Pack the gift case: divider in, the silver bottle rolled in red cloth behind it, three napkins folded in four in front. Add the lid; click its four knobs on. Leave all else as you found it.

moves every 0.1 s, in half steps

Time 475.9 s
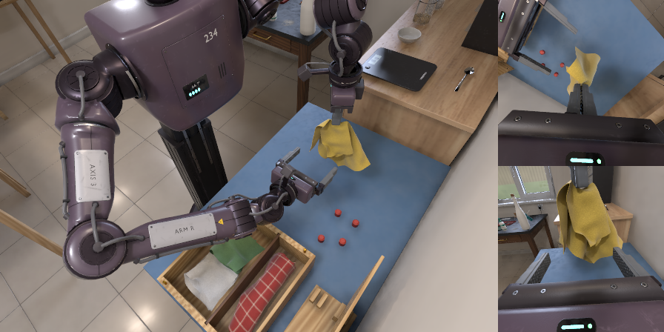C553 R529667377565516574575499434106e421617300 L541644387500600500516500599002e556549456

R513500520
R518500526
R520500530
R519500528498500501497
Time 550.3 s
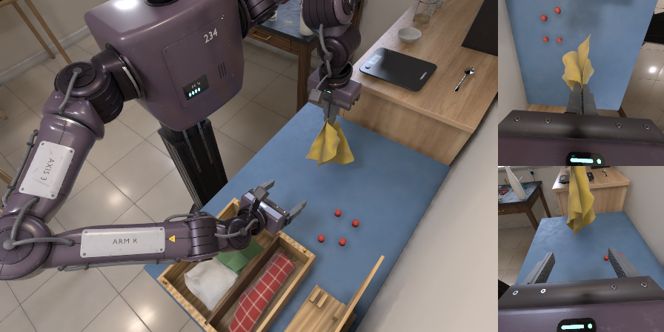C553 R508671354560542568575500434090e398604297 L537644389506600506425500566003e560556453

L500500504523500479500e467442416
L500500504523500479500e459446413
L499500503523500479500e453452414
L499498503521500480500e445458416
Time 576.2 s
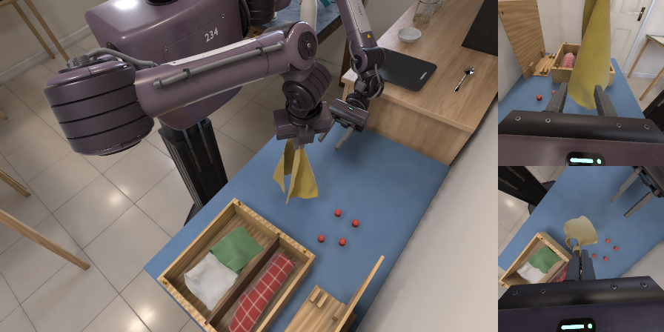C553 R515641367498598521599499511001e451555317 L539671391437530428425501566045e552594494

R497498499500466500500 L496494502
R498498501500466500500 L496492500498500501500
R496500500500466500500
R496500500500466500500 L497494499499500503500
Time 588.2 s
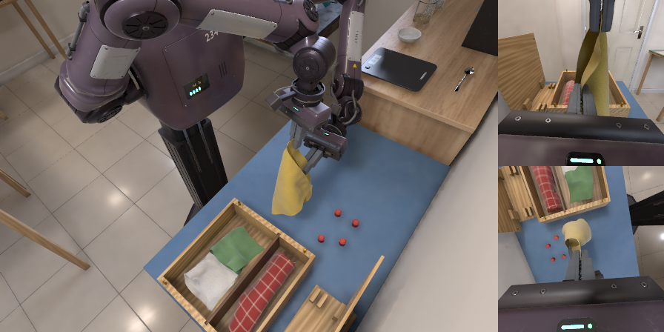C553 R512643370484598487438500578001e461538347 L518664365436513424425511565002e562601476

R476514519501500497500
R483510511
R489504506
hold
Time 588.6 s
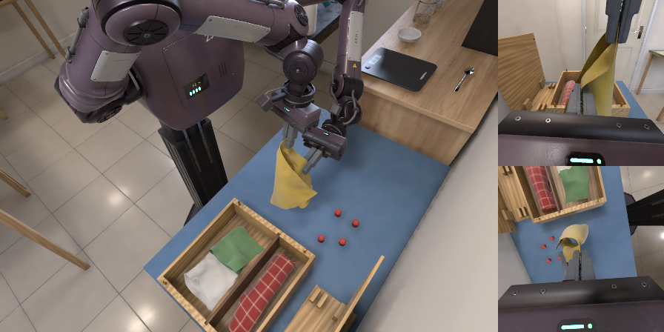C553 R509645372485598488438501579001e461539346 L517664365436513424425511565002e562601476

hold
R498500501500500500528
hold
hold
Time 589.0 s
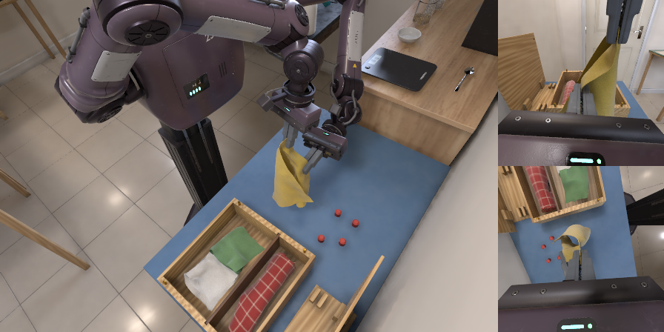C553 R509645373485598488438500579001e461539346 L518664365436513424425511565002e562601476

R496498500
hold
hold
hold
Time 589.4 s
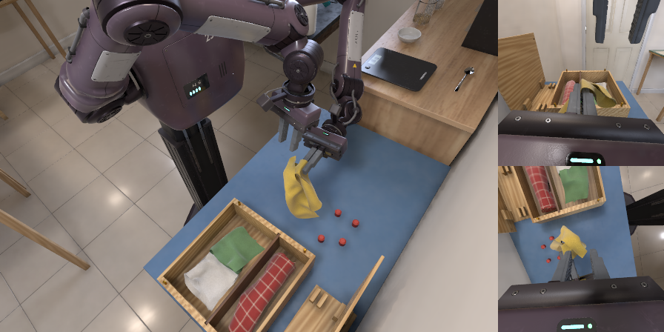C553 R509645373485598488438500579029e461539346 L517664365436513424425511565002e562601476

R495498498500504500500 L499498503501500497500
R494498497501508497500 L502496504503500496500
R492496493500514496500 L508492507503500494500
R490492489502524495504 L515490512506498490500
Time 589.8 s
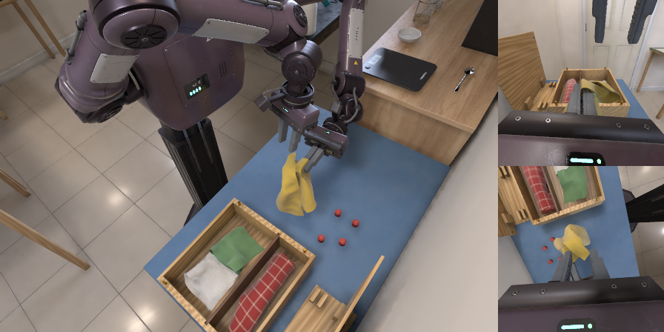C553 R509645372486598489443501582029e460539343 L519663365436516425425512565002e562600478

R487490489503530492500 L519488515509498486500
R486490487503532492506 L521488514510498485500
R486490487503532492500 L522486516510498485500
R487492489503532492500 L522486516509498486500
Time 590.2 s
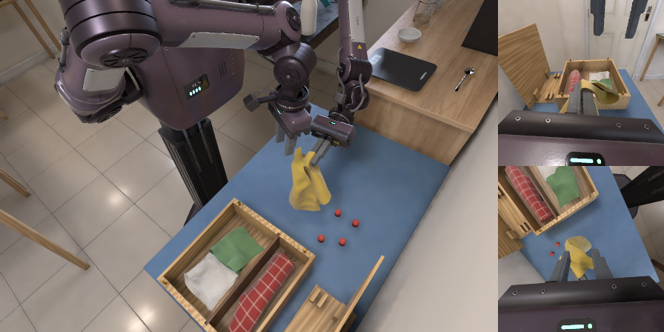C553 R506643369490599494465502594035e455540335 L524661369440528425425515565002e558596486

R489492488503532492500 L520486517509498486500
R488490486503532492503 L523486517510498485500
R486490487503532492500 L522486516510498485500
R488490486503532492500 L522486516509498486500
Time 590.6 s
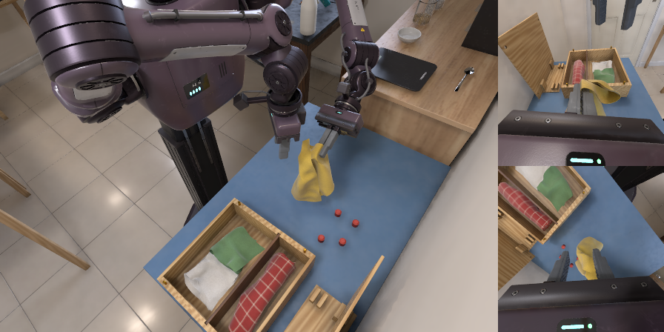C553 R504641366495600498489502599038e449541327 L530658373445539426426518565002e554593492

R488492486503532492500 L522488516510498485500
R489494488503532492504 L523488513510496485500
R492496489506532495500 L523488510512494485500
R494502489509532495503 L524488508514492484500
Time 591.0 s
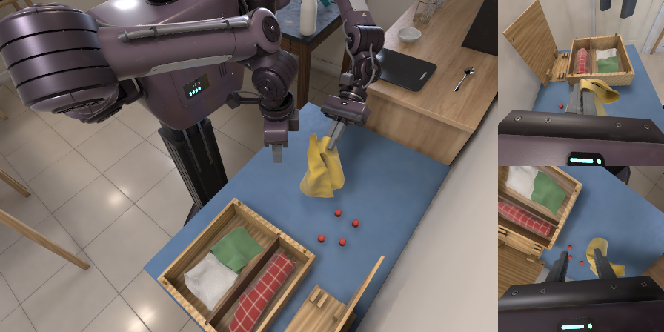C553 R503640363500600502515498599042e444544321 L535656376452551428426521564002e551592496

R495506491509532495500e484514479 L525490505516488483500
R495506491508532498503 L522490504516488483500
R498506492510532497500 L522490504516488483500
R498508492510532497503 L524490503516488483500
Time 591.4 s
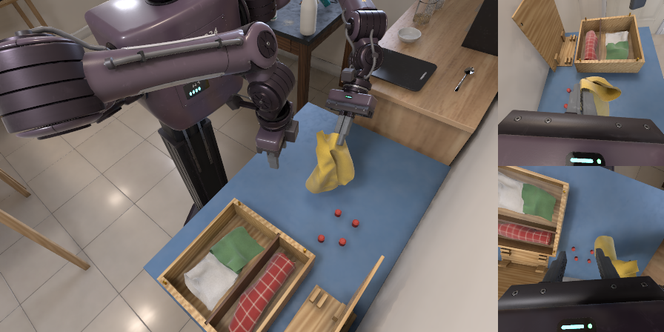C553 R503641361504600507536492593048e440547315 L541654376464563431424523560002e550592497

R495508491510530497500 L524490503516488483500
R497506490510530497503 L523490506516488483500
R498506492510532497500 L523490506516488483500
R496506493510532497503 L525488505516488483500
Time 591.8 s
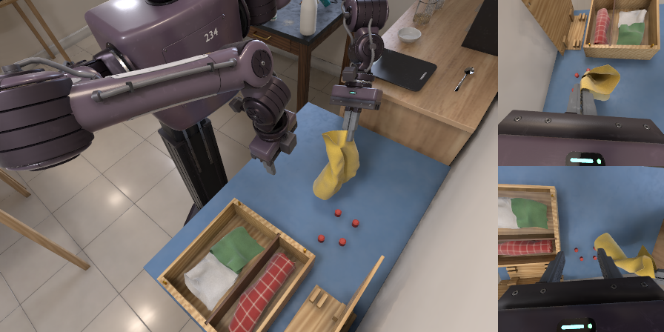C553 R503643359509599514560483578054e435552310 L548652378482576438421526555002e552591495

R496506493510532497500 L523488506516488483500
R498506492509532495500 L523488506516488483500
R498506492505522497500 L516492505513490486500
R498502496502508499500 L505496502
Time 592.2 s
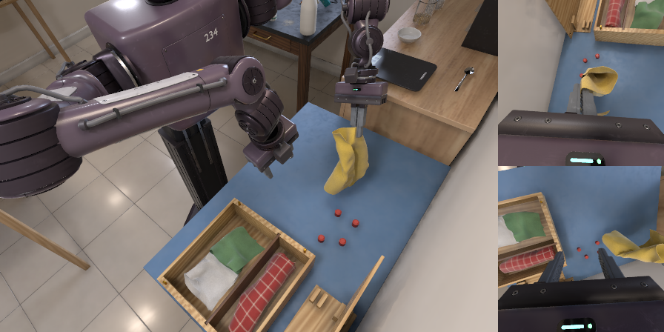C553 R503645357515597518575477562057e431557306 L553650379496584446420529552002e555590491

R498500501500502500500
R496498502
hold
hold
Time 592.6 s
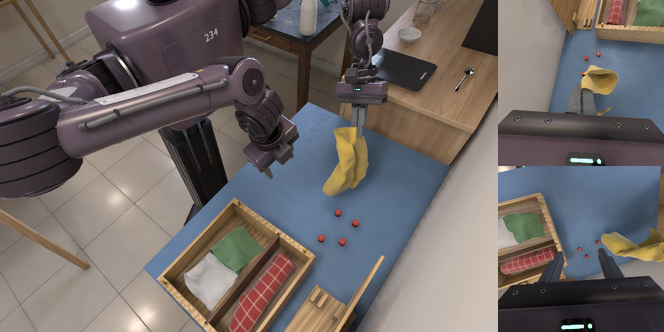C553 R503645357515597518575477562057e431557306 L554650379497584447420530552002e556589490

hold
R495500498 L495500498
hold
L496498500
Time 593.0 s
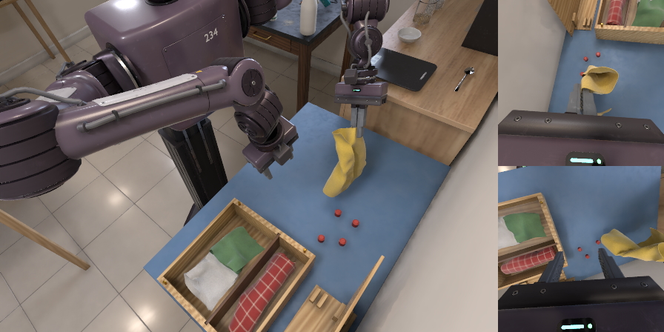C553 R503645357515597518575477562057e431557306 L553650379497585447420530552002e556589490

hold
hold
R498504496506512499503 L505494504505492493500
R499508494512526498505e479518486 L512492505514484488500e520482469
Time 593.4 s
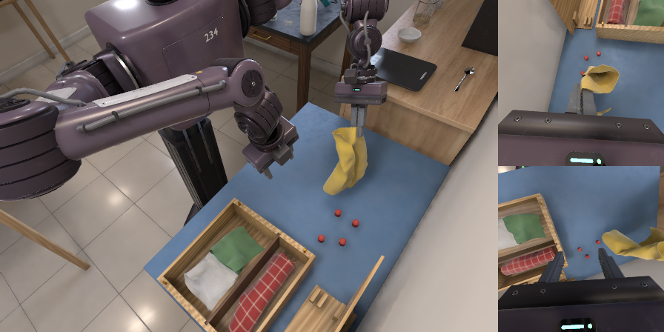C553 R503645357516597519578476558057e430558305 L554650379500585448419530550002e556589489

R498512492517528498500 L507494505517478489500
R500514496520526499508 L502494504515474490500
R500514500521524498500 L497498506515472490500
R500514500521524498503 L496498509513470491500
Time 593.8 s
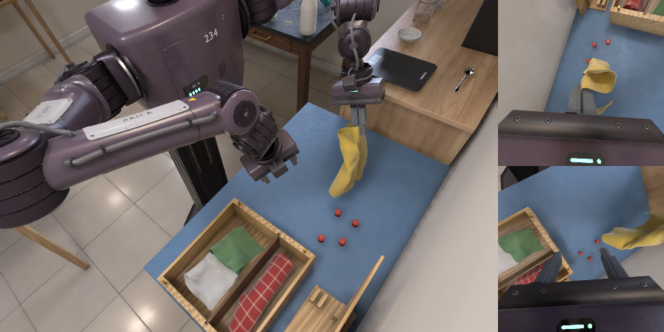C553 R504649355522593529587468537065e424565301 L555649380515590460413532538002e562584479

R500514500522524500500 L494496510514470493500
R503514501522524500503 L493496508514470493500e521460424
R502514499521524498500 L494496505514470493500e515450420
R501514497523524497500 L494496505513470491500e506436420
